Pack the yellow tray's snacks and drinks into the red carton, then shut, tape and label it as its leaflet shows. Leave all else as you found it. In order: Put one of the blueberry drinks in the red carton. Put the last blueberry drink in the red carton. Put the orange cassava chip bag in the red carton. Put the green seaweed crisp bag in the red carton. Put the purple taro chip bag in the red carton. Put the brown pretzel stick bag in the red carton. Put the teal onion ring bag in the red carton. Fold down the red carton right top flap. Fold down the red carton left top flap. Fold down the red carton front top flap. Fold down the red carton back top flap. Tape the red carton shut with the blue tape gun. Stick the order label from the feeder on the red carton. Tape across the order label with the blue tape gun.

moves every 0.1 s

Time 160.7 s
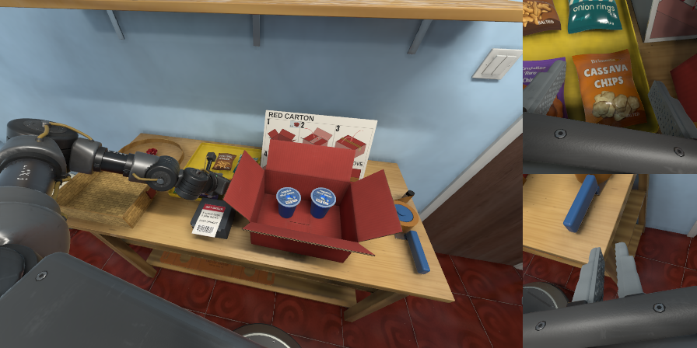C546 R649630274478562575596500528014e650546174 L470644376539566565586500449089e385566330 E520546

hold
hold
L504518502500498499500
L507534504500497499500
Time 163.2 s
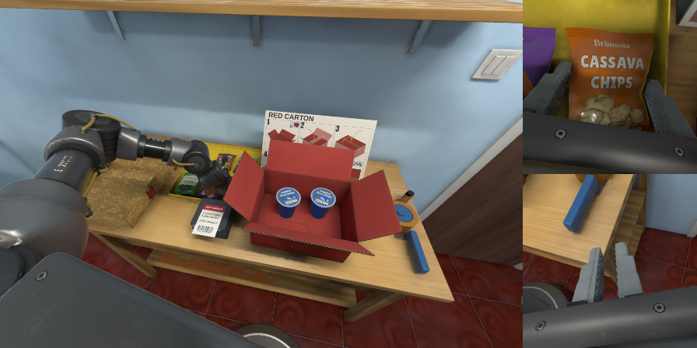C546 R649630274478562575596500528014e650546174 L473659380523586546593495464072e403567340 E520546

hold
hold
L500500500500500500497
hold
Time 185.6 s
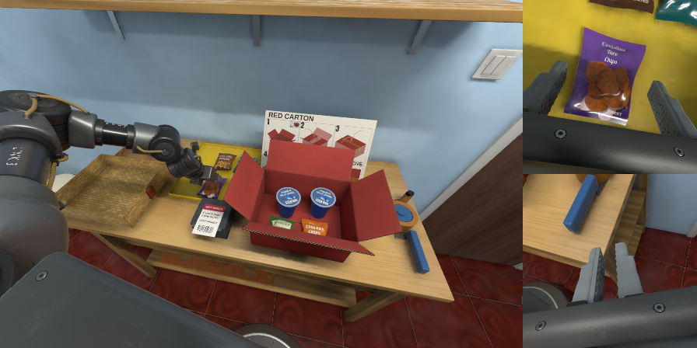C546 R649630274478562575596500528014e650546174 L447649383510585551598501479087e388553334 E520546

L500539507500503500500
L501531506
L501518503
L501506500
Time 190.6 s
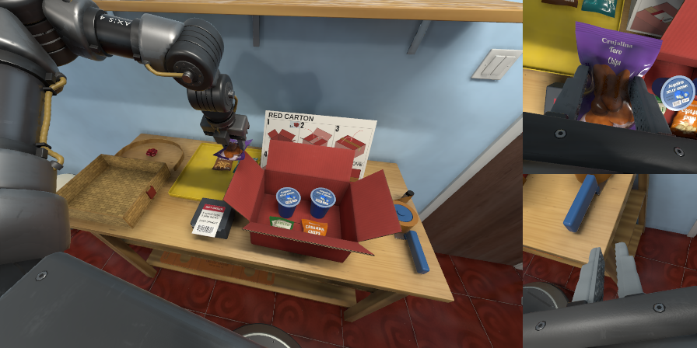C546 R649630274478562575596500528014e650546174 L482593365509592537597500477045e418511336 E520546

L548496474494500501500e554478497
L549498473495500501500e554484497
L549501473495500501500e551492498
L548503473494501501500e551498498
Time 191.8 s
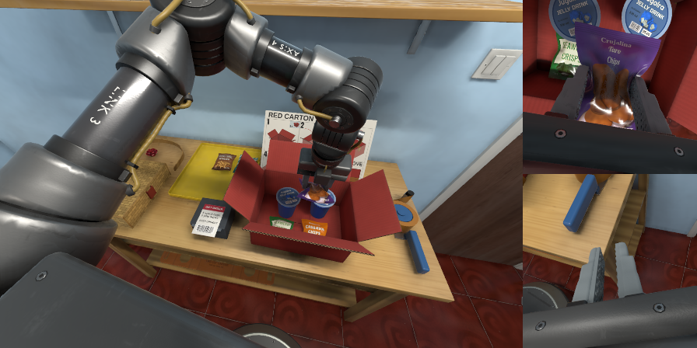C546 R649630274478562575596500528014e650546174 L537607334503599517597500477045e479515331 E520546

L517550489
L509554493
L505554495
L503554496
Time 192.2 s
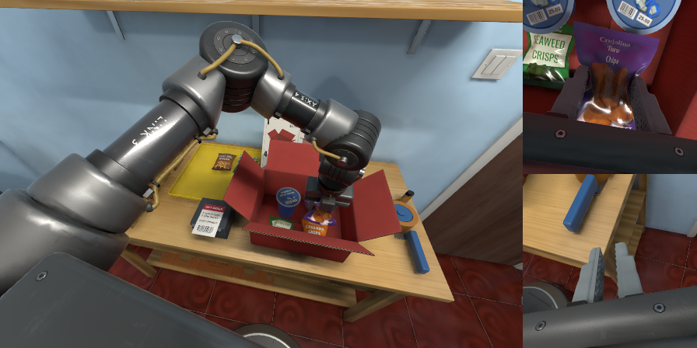C546 R649630274478562575596500528014e650546174 L543628330503599515597500477045e488531332 E520546

L503551496
L503547497
L502537498
L500526499500500500535
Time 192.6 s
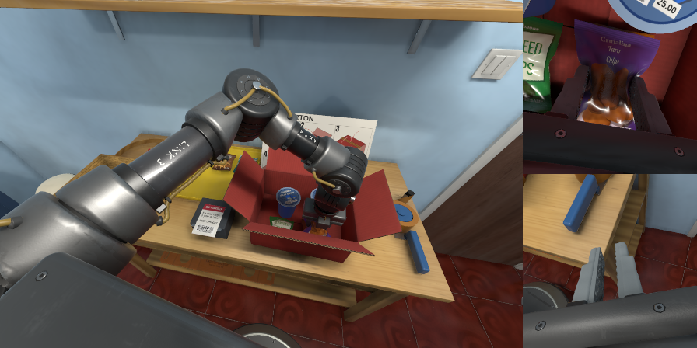C546 R649630274478562575596500528014e650546174 L544648329503599515597500476045e492546332 E520546

L499514500
hold
hold
hold
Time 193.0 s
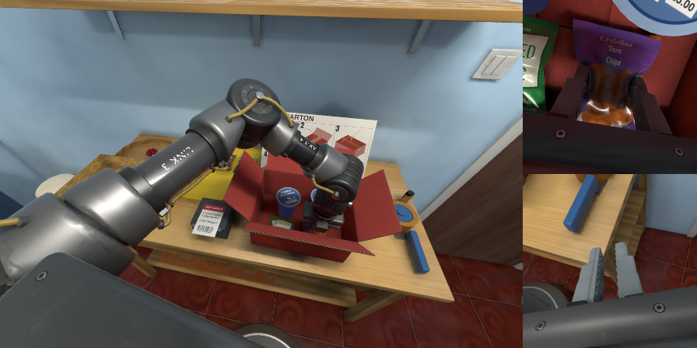C546 R649630274478562575596500528014e650546174 L544651329503599515597500476045e493549332 E520546

hold
hold
hold
hold
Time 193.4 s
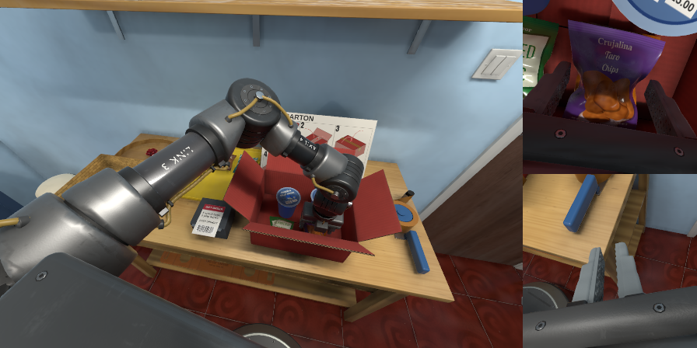C546 R649630274478562575596500528014e650546174 L544651329503599515597500476080e493548332 E520546

hold
hold
hold
L499481500
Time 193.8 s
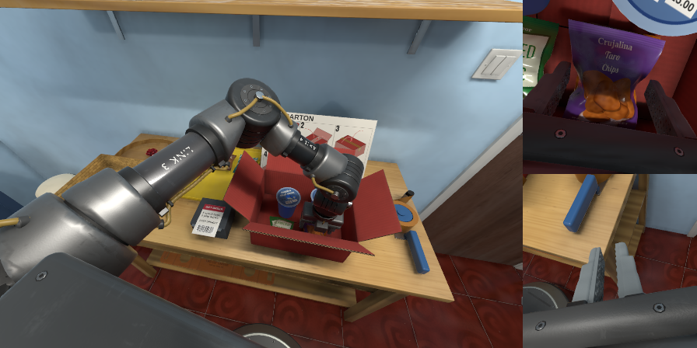C546 R649630274478562575596500528014e650546174 L544651329503599515597500476080e493548332 E520546

L499462499
L498449501502500499500e492459499
L496447502503499499500
L494445505504499499500
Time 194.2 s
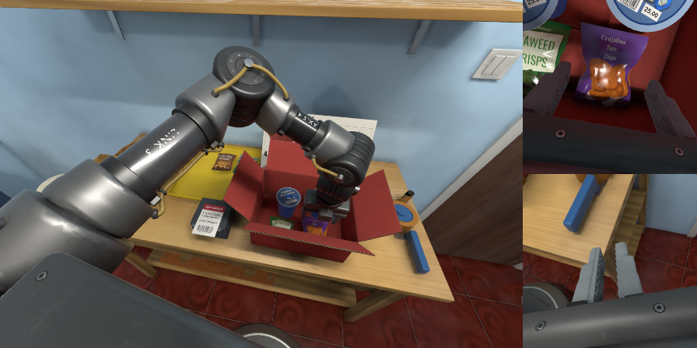C546 R649630274478562575596500528014e650546174 L543633330504598517597500477080e489534332 E520546

L492445508505500499500
L485449516506500499500
L476456522507500499500
L467466529508499499500
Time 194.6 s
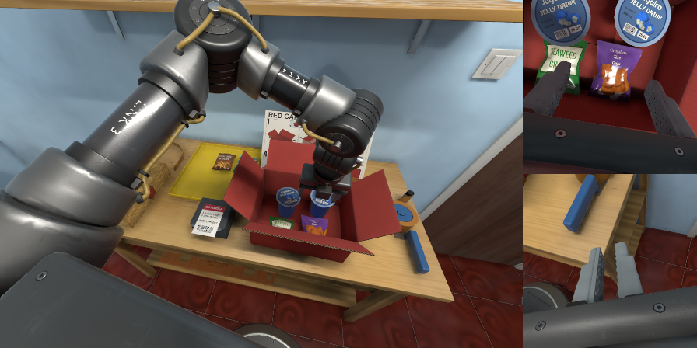C546 R649630274478562575596500528014e649546174 L537612335506596526597500477080e480519332 E520546

L461474534509499498503e460476507
L458482537509500498500
L457487537509500499500
L456492537509499499500
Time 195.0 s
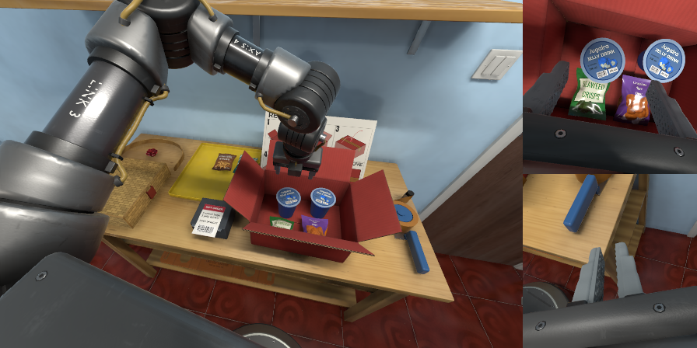C546 R649630274478562575596500528014e650546174 L521604350509592538597500478083e463512335 E520546

L456494538509499498500
L456495538509499498500e453500507
L455497538509499498500e454502505
L455498538509499498503e453505504
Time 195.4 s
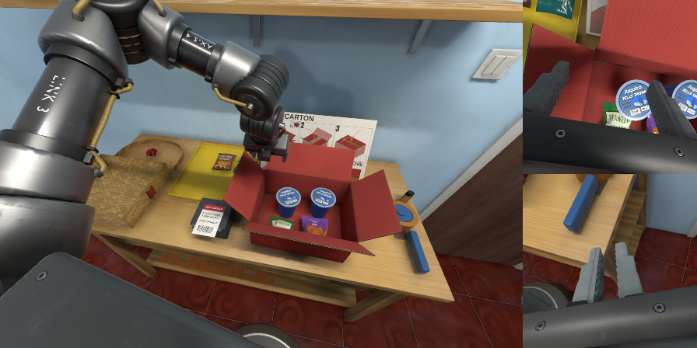C546 R649630274478562575596500528014e650546174 L503602365510587549598500479083e444512339 E520546

L455499538509500498500
L456501538509500499500
L456503538509499498500
L457505539509499498500
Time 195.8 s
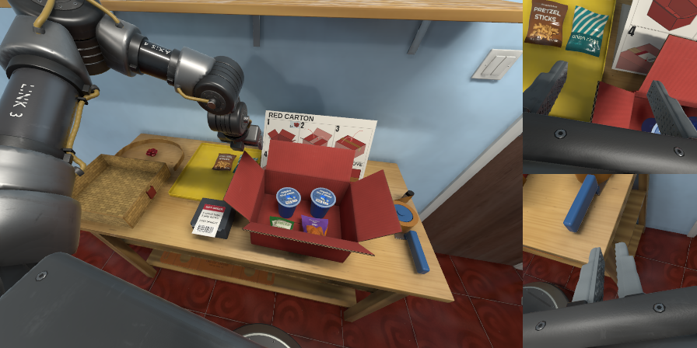C546 R649630274478562575596500528014e650546174 L485602381512580559598500479086e423517340 E520546

L458508539509499498500
L459512540509500498500e451534496
L461516539509500498503e454536494
L465521539509500498500
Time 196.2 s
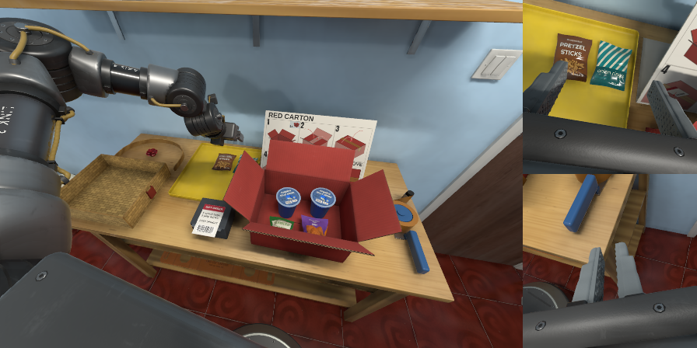C546 R649630274478562575596500528014e650546174 L469607397514572569598500480086e404530338 E520546

L470527538508500498500
L477535535507500498500e481538498
L484542531506500499500e490544502
L490548528504500499500e500542505
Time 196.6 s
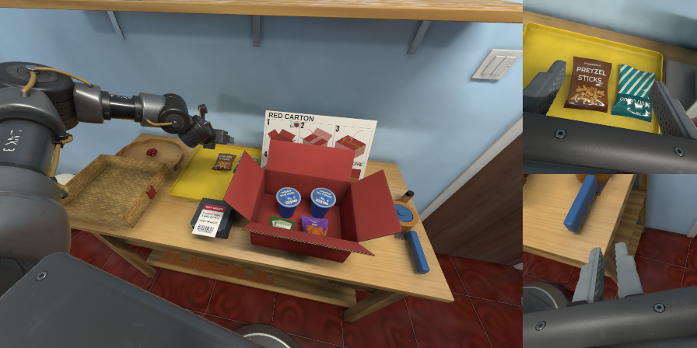C546 R649630274478562575596500528014e650546174 L458620411514565575598501481089e396545337 E520546

L495550526504500499500e510536507
L498550524504500498500
L499549522
L500532514502501499500e510528503
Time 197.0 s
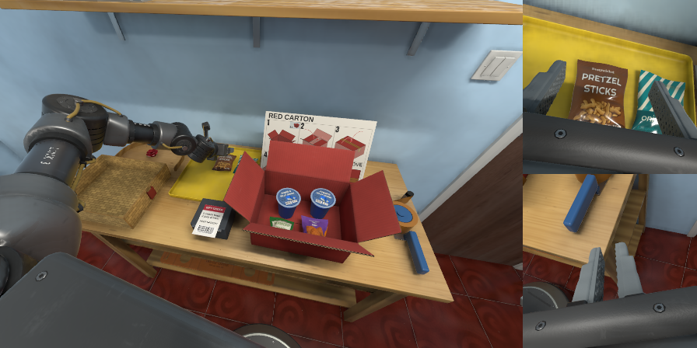C546 R649631274478562575596500528014e650546174 L455641422514561578598500481089e401560340 E520546

L502512505
hold
hold
hold
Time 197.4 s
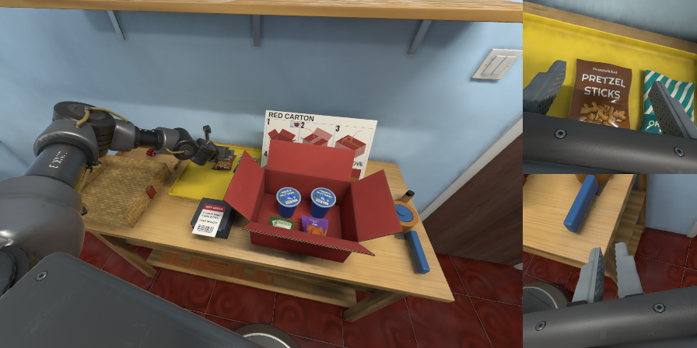C546 R649630274478562575596500528014e650546174 L456643423515560578598500481089e402562340 E520546

hold
hold
L502501500
hold
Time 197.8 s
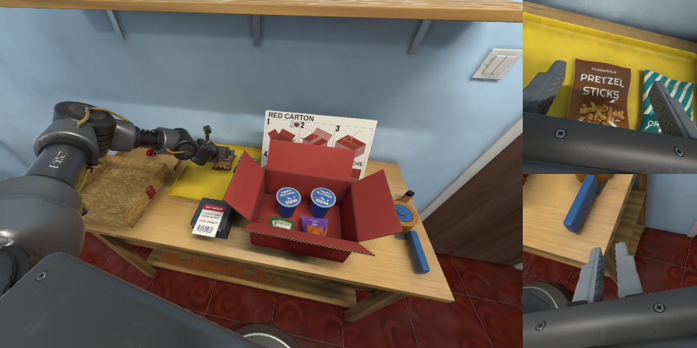C546 R649630274478562575596500528014e650546174 L456644423515560578598500480089e402562340 E520546

hold
hold
L499517504500498500500
L498534508500496500500
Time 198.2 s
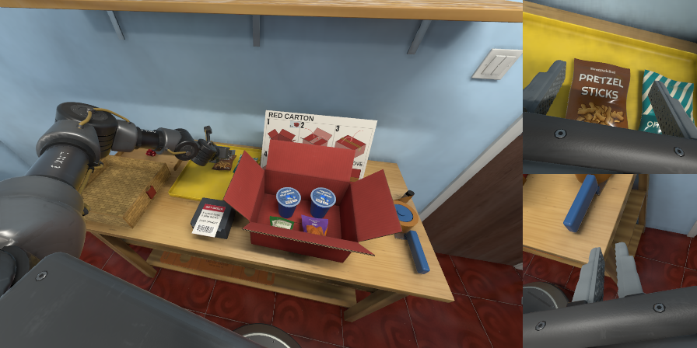C546 R649630274478562575596500528014e650546174 L456646424515560579598500481089e403564341 E520546

L498540508
L500531507
L500518503
hold
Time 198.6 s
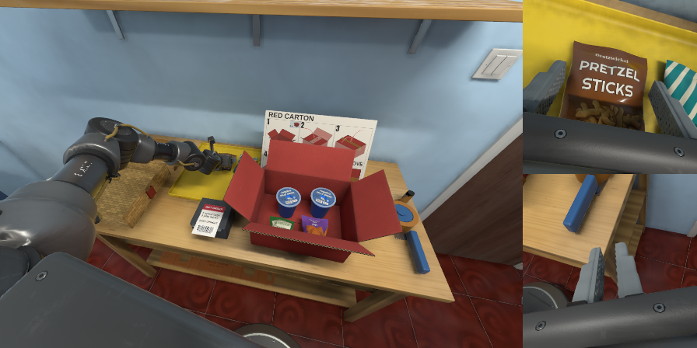C546 R649630274478562575596500528014e650546174 L456659426513560579599500484089e409573341 E520546

hold
L500500500500500500460
L500501500500500500460
L500501500500500500460
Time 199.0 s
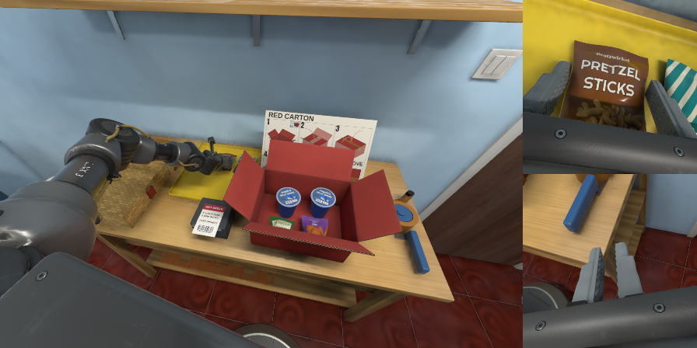C546 R649630274478562575596500528014e650546174 L456659426513560579599500484075e409573341 E520546

L499500500500500500490
L499499500500500500490
L500499500500500500490
L500500500500500500490
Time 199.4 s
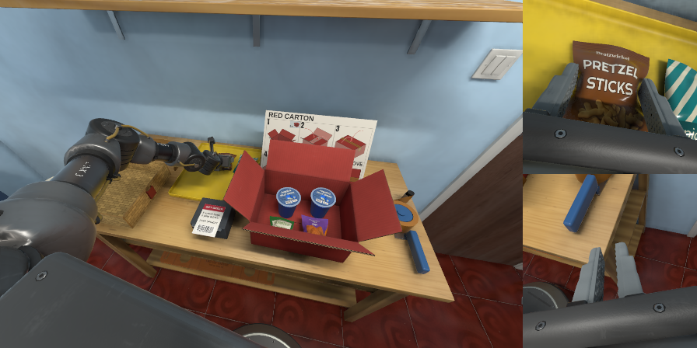C546 R649630274478562575596500528014e650546174 L456659426513560579599500484062e409573341 E520546

L500500500500500500490
L500500500500500500490
hold
L500500500500500500497
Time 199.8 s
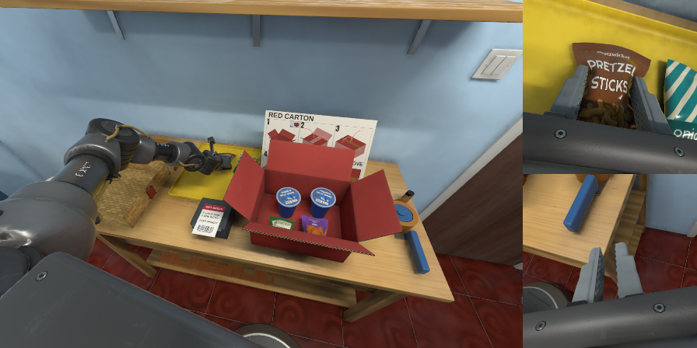C546 R649630274478562575596500528014e650546174 L456659426513560579599500484046e409573341 E520546

hold
L500498500
L500484500
L500468500e489476500
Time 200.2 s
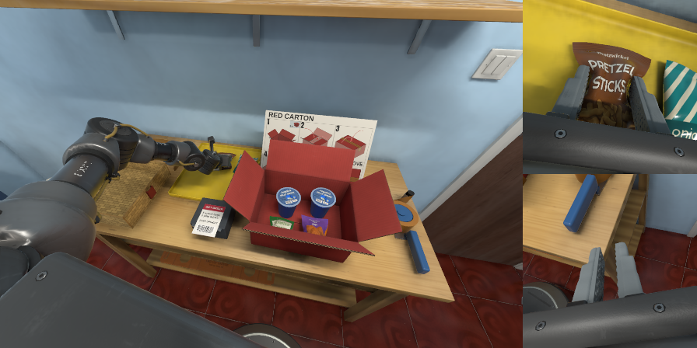C546 R649630274478562575596500528014e650546174 L456657426513560579599500484043e408572341 E520546

L499457500e487470500
L500459500
L500474500
hold
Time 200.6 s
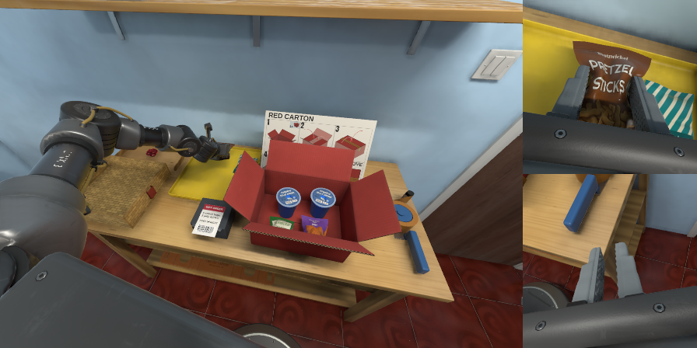C546 R649630274478562575596500528014e650546174 L456642426513560579599500484043e404562341 E520546

hold
hold
hold
hold
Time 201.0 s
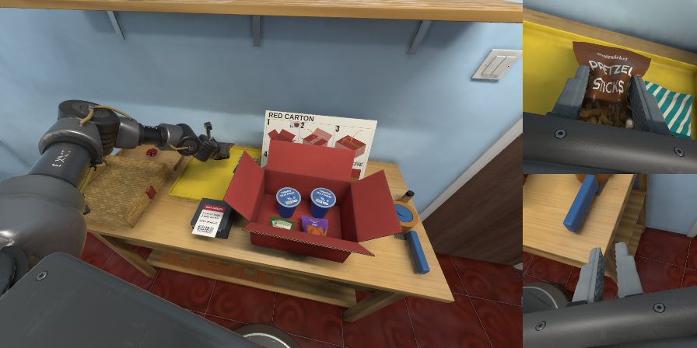C546 R649630274478562575596500528014e650546174 L456642426513560579599500484043e404562341 E520546

L500499500
L499499500
hold
hold
L499499499
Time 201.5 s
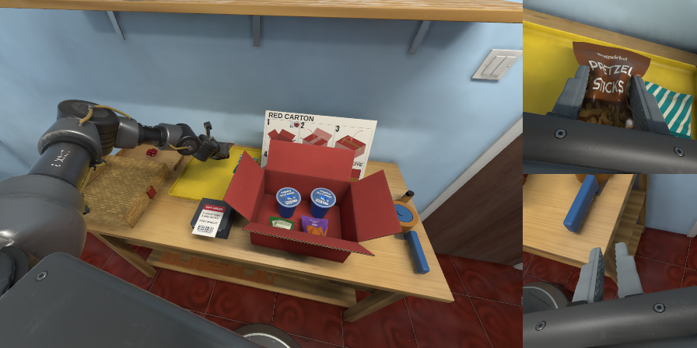C546 R649630274478562575596500528014e650546174 L456641426513560579599500484043e404562341 E520546

hold
hold
L501498498
L503484486499500500500
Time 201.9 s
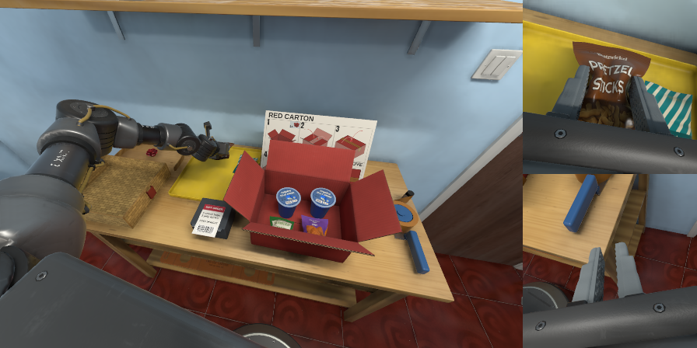C546 R649630274478562575596500528014e650546174 L456641426513560579599500484043e403561341 E520546

L506468472498500500500
L507458463498500500500
L507456462498500501500
L507457462498500501500e489472494
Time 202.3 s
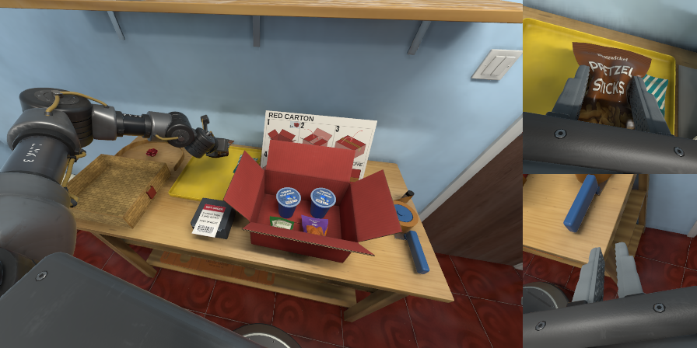C546 R649630274478562575596500528014e650546174 L458626413513562577599500484043e396553338 E520546

L508458463497500501500e495470495
L510459463497500501500e502469498
L512460462496500501500e508468500
L516462460495500501500e517465503
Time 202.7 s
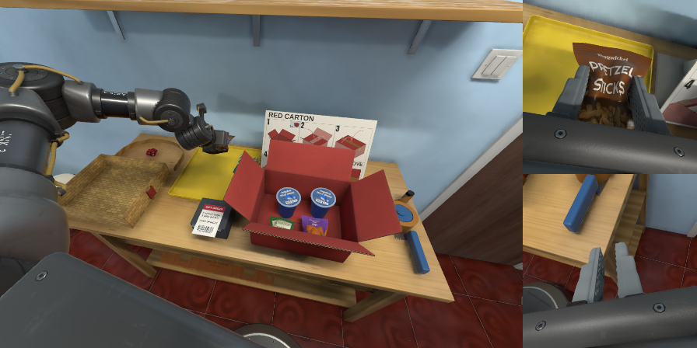C546 R649630274478562575596500528014e650546174 L462610397513565575599500483043e395540336 E520546

L519465459493500501500e525462504
L524469459491500502500e535455504
L527474458490500503500e542447501
L531479458488500503500e548443496
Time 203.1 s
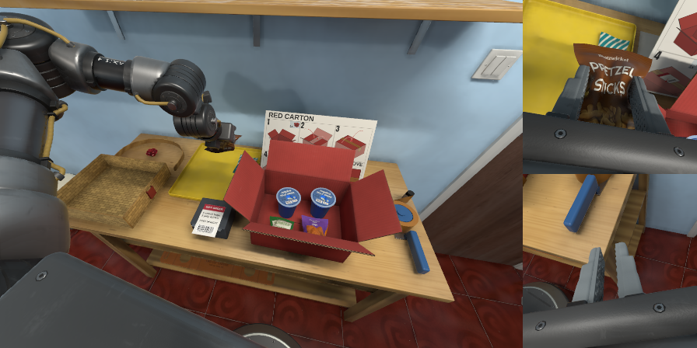C546 R649630274478562575596500528014e650546174 L471597380512573567598500482043e407523337 E520546

L535484457487501503500e548451494
L539489458485501504500e550458492
L541494459484501504500e551465491
L543498461484501504500e549476493
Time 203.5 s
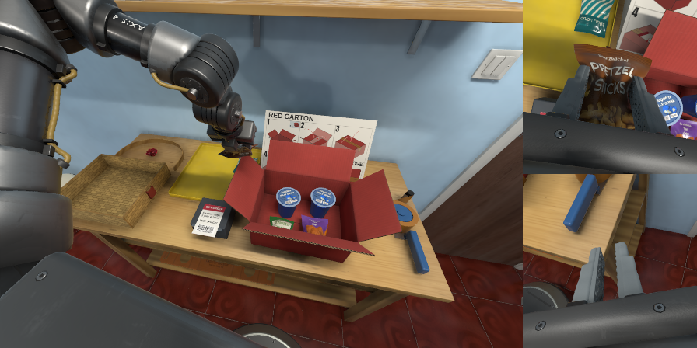C546 R649630274478562575596500528014e650546174 L486592364509585552598501481043e427505334 E520546

L545502461483502503500e545488497
L545508462483502503500e545497500
L543513463483501503500e545504501
L541521464484501503500e544512504
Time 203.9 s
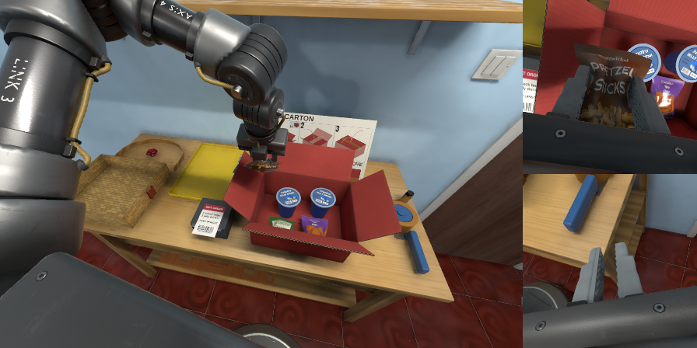C546 R649630274478562575596500528014e650546174 L504595348506595531598501479043e446503334 E520546

L537529467486501502500e541519506
L529539473489502502500
L520547479492501501500
L510553487e521544515
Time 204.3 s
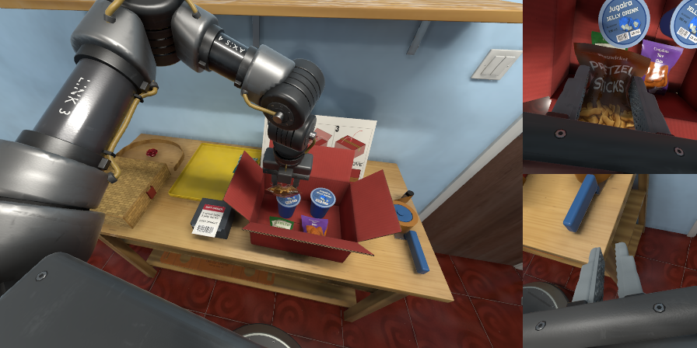C546 R649630274478562575596500528014e649546174 L516610337503599515597501477043e461513337 E520546

L504555493498500500500
L500555496
L499555496
L499552496
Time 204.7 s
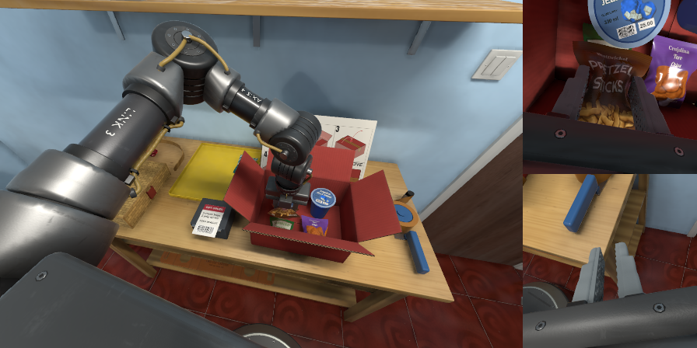C546 R649630274478562575596500528014e650546174 L518633334503599513597500477043e467532342 E520546

L499549497
L500538499e507529502
L499527500500500499537e506519500
L499514500e502508500
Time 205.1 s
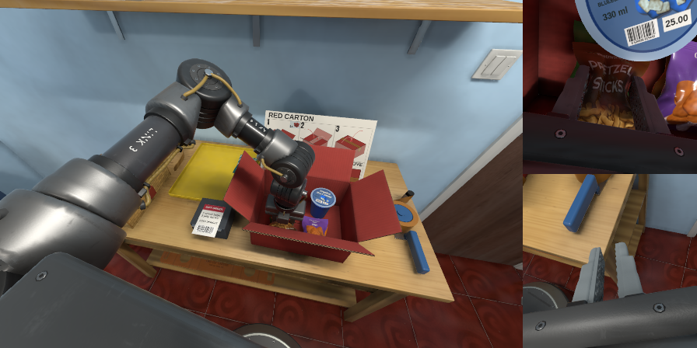C546 R649630274478562575596500528014e650546174 L517649334503599513597500477043e470544343 E520546

Le500503500
hold
L500499500
hold
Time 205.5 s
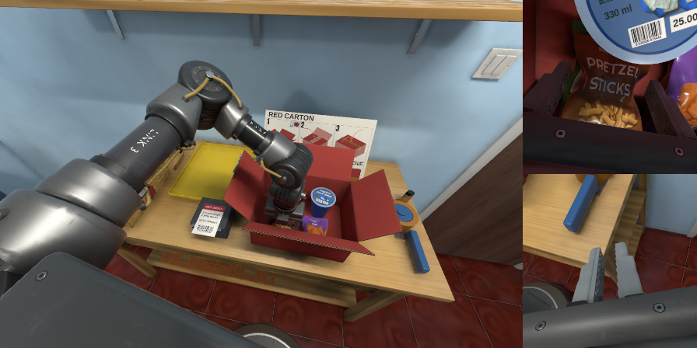C546 R649629274478562575596500528014e650546174 L517650334503599514597500477080e470545343 E520546

hold
hold
hold
hold
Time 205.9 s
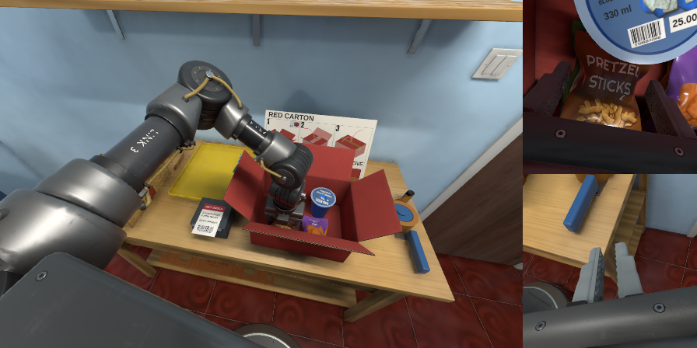C546 R649629274478562575596500528014e650546174 L517650334504599513597500477080e470545343 E520546

L500497500
L500481499
L500464499
L500451500501500500500
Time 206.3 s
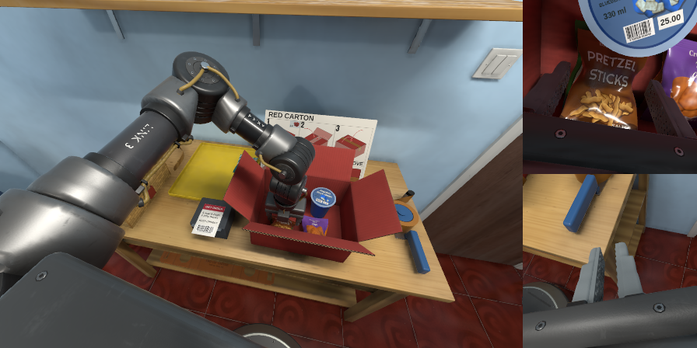C546 R649630274478562575596500528014e650546174 L518643333504599514597499477080e468539343 E520546

L500448501502501500500
L500446504504501500500
L500446506504500499500
L497446510505500498500e485457489
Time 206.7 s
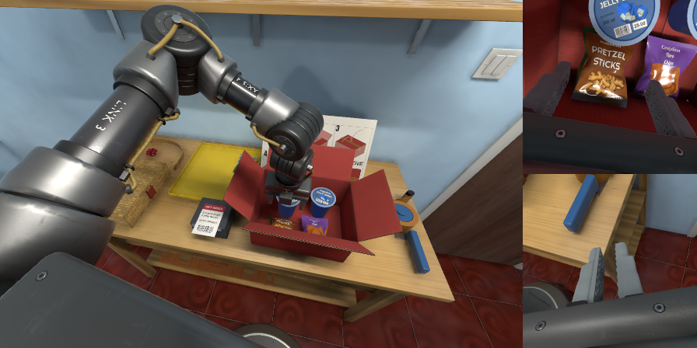C546 R649630274478562575596500528014e650546174 L518621335505598518597500476080e464523340 E520546

L492449516507500498500
L484456527509501498500
L477466535510501498500
L470475542511501497500
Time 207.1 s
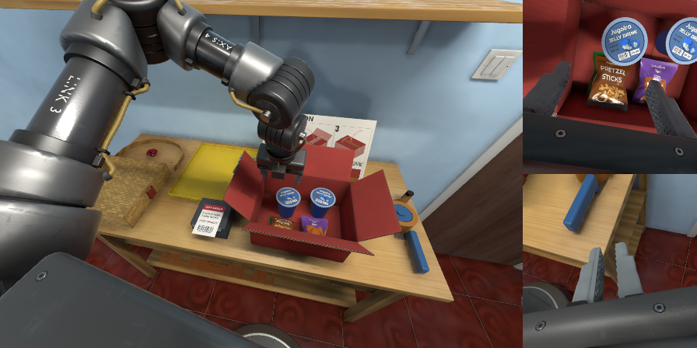C546 R649630274478562575596500528014e650546174 L512603345508595530597499475080e453510337 E520546

L467483545511501497500
L466488546511501497500e457499501
L466492546511500497500
L466494545511500497500
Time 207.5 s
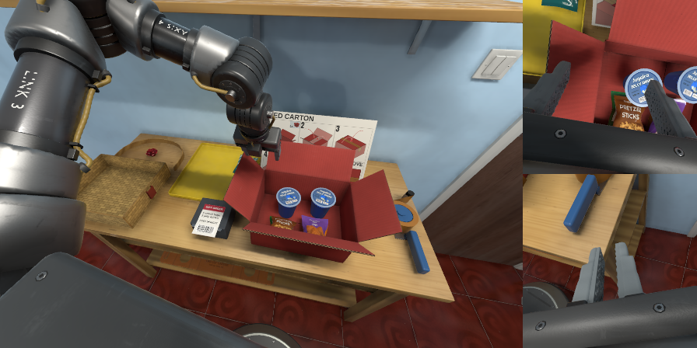C546 R649630274478562575596500528014e650546174 L499597363513589543597499474080e436509337 E520546

L466497545511501498500
L466499546511501497500
L466502547511501497500e460519500
L467505547511500497500e461521499
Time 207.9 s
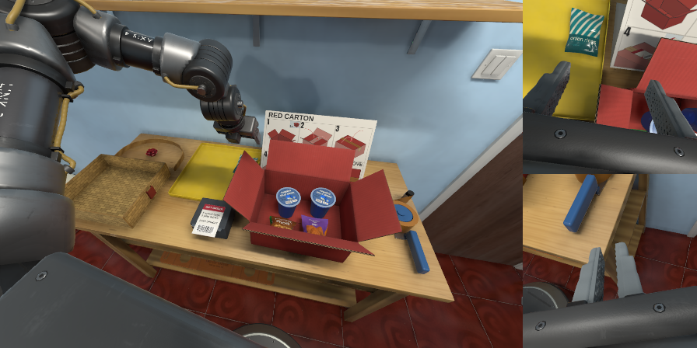C546 R649630274478562575596500528014e650546174 L485597382516581556596499473080e418516338 E520546

L469509547512501497500e463525499
L473515545511501497500
L476521544511501497500
L483530542510501497500
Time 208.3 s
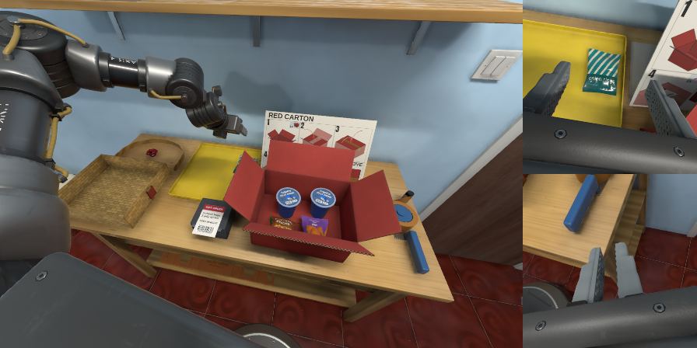C546 R649630274478562575596500528014e650546174 L473603401520571567596500472080e405528338 E520546

L491537536509501497500e489544506
L501545528507500498500e501545509
L509549520505500498500
L516551515504501498500
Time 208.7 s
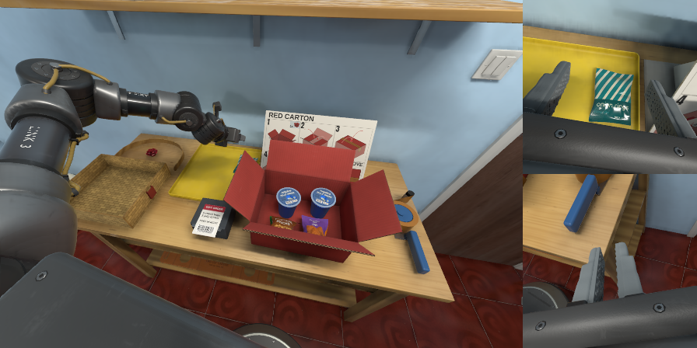C546 R649630274478562575596500528014e650546174 L472620413522564574596500472080e405544341 E520546

L518552511503501498500
L519553510503501499500
L518549509503501499500
L512532505
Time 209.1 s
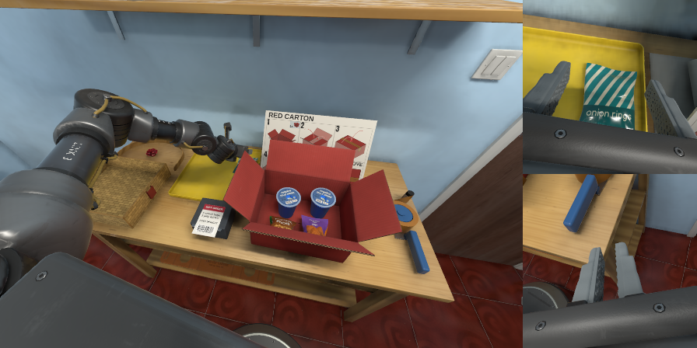C546 R649630274478562575596500528014e650546174 L478640418523561576596501471080e414560345 E520546

L506513501
L503501499500500499500
hold
hold
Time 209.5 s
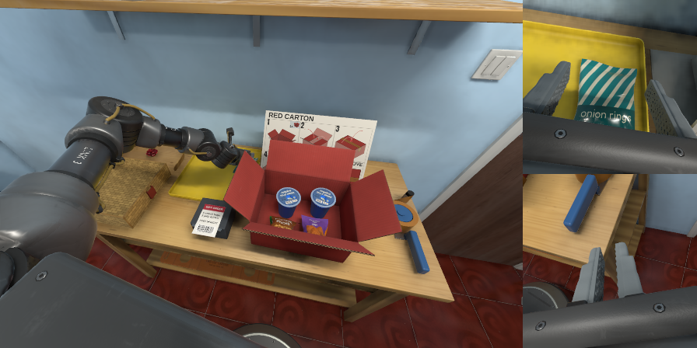C546 R649630274478562575596500528014e650546174 L480644419523560576596500471080e415562345 E520546

L502518504500502500500
L502534507500503500500e507528498
L501540507500503500500e509535497
L501532506e508528496
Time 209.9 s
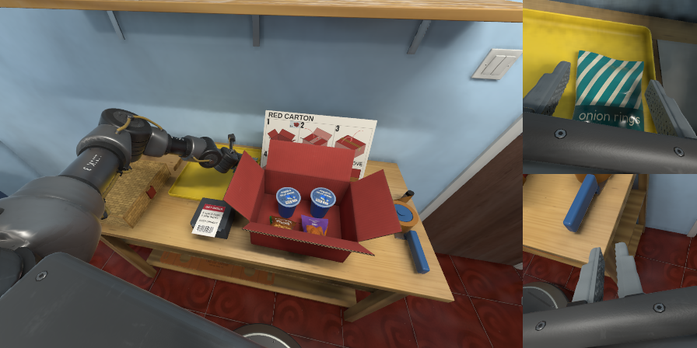C546 R649630274478562575596500528014e650546174 L480654421525560576595500468080e418571344 E520546

L501518503
hold
hold
L500500500500500500465
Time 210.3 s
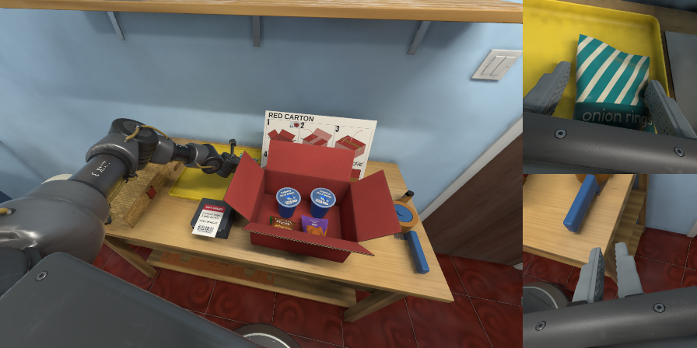C546 R649630274478562575596500528014e650546174 L480659422526560576595500467080e420575344 E520546

hold
hold
hold
L500500499500500500497
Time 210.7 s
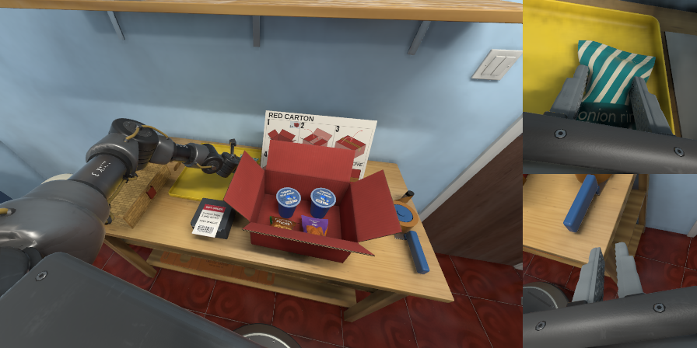C546 R649630274478562575596500528014e650546174 L481659422526560576595500467046e420575344 E520546

hold
L499498500
L496484502
L492468502
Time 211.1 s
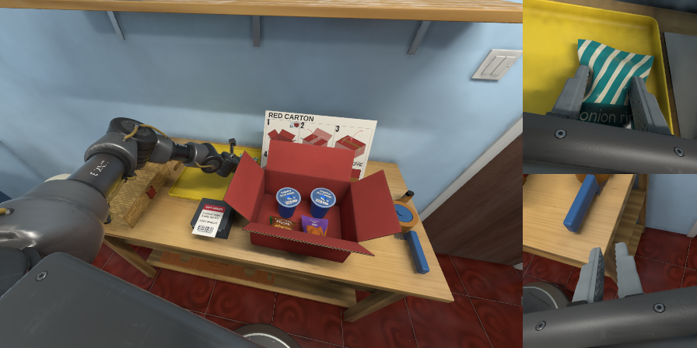C546 R649630274478562575596500528014e650546174 L480657421526560576595500467044e418573344 E520546

L491458502
L491459501
L495473501
hold
